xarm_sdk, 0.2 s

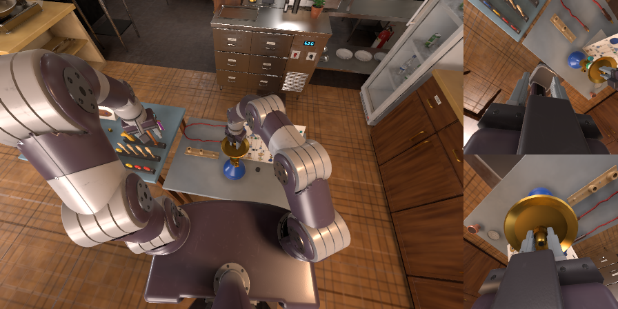R 501 5 346, 0 0 -100, 55 84 0, 27. L 376 316 581, 14 4 -99, 37 -93 1, 46. Base. Camera 8 4 1115, 49 2 -87, 4 -100 0
right.set_servo_cartesian([501.0, 4.9, 346.3, -179.8, 0.2, 146.8])
right.set_gripper_position(246)
left.set_servo_cartesian([375.6, 315.7, 581.0, 179.4, -8.2, 21.8])
left.set_gripper_position(412)
base.move(0.0, 0.0, 0.0)

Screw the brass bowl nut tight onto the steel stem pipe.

right.set_servo_cartesian([501.2, 3.8, 344.5, -179.8, 0.2, 119.8])
right.set_gripper_position(0)
left.set_servo_cartesian([375.9, 315.5, 581.0, 179.5, -8.2, 21.8])
left.set_gripper_position(417)
